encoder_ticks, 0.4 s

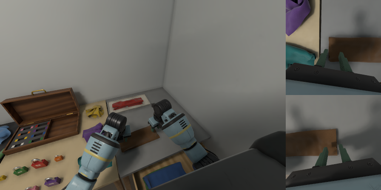R joints 31 13 -16 96 21 -107 3, 466 -225 872, 13 5 -99, 27 -96 -2, 36. L joints 38 -8 -37 83 8 -105 36, 447 -7 873, 15 -1 -99, -7 -100 0, 36. Torso joints 518. Base. Head -17 37. Camera 92 -26 1457, 76 -24 -60, -30 -96 0
2400,2197,1867,3143,2283,828,2085,36,2477,1954,1622,2996,2138,853,2453,36,518,0,0,2048,1852,2471

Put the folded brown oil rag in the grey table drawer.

2426,2166,1905,3086,2282,808,2154,36,2476,1937,1680,2970,2148,867,2508,36,518,0,0,2048,1852,2471
